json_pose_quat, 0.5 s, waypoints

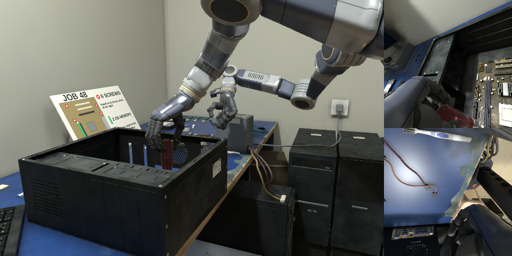R 480 -353 172, 50 84 -24, -52 6 -85, 8, tips 18 31 106, 18 63 108, 7 44 74, -10 40 66, -21 39 59. L 551 20 184, 1 1 -100, -92 -40 -1, 22, tips 16 -30 124, 22 -65 125, 5 -68 125, -12 -59 120, -28 -65 109. Base. Camera 341 743 411, 19 -95 -24, -98 -19 -2
{"right": {"position": [0.480, -0.353, 0.172], "rotation": [0.617, -0.684, 0.388, -0.012], "gripper": 0.008, "thumb": [0.018, 0.031, 0.106], "index": [0.018, 0.063, 0.108], "middle": [0.007, 0.044, 0.074], "ring": [-0.010, 0.040, 0.066], "little": [-0.021, 0.039, 0.059]}, "left": {"position": [0.551, 0.020, 0.184], "rotation": [0.009, -0.837, 0.548, 0.000], "gripper": 0.022, "thumb": [0.016, -0.030, 0.124], "index": [0.022, -0.065, 0.125], "middle": [0.005, -0.068, 0.125], "ring": [-0.012, -0.059, 0.120], "little": [-0.028, -0.065, 0.109]}, "base": [0.000, 0.000, 0.000]}

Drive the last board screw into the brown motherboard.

{"left": {"position": [0.549, 0.021, 0.183], "rotation": [0.007, -0.553, 0.833, -0.004], "gripper": 0.007, "thumb": [0.019, -0.067, 0.107], "index": [0.020, -0.047, 0.118], "middle": [0.005, -0.049, 0.116], "ring": [-0.012, -0.058, 0.120], "little": [-0.028, -0.066, 0.109]}}
